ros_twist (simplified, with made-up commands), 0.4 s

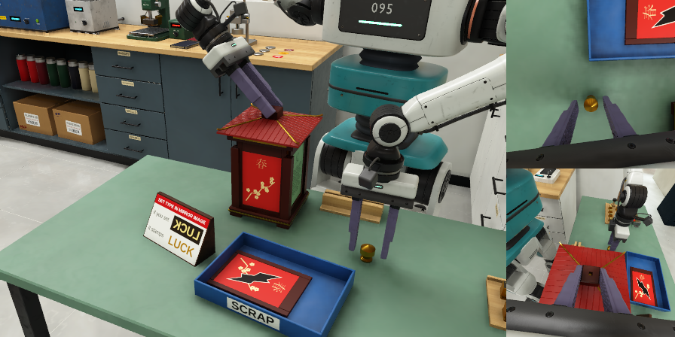R 398 -123 252, -14 69 -71, 98 21 0, 35. L 446 146 32, 0 0 -100, 21 -98 0, 51. Base. Camera 1132 348 555, -72 -51 -46, -58 81 1

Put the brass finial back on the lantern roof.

right_twist: {linear: {x: 0.002, y: 0.002, z: -0.025}, angular: {x: 0.00, y: 0.00, z: 0.00}}
right_gripper: {position: 0.000}
left_twist: {linear: {x: 0.001, y: 0.000, z: -0.025}, angular: {x: 0.00, y: 0.00, z: 0.00}}
left_gripper: {position: 0.051}
cmd_vel: {linear: {x: 0.000, y: 0.000}, angular: {z: 0.000}}
